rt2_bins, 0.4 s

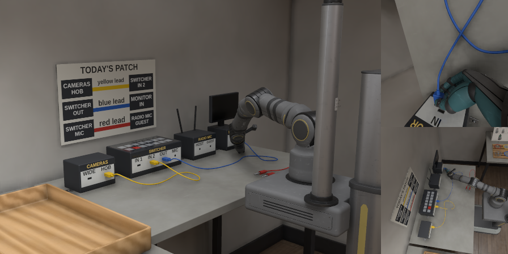R 631 -397 41, 63 -78 5, -4 -10 -99, 7, tips 13 29 104, 19 48 105, 6 48 105. Base. Camera -601 1242 522, 67 -71 -20, -73 -69 0

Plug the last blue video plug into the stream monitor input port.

0 133 128 129 145 131 128 255 127 126 130 129 130 129 128 128 128 128 128 128
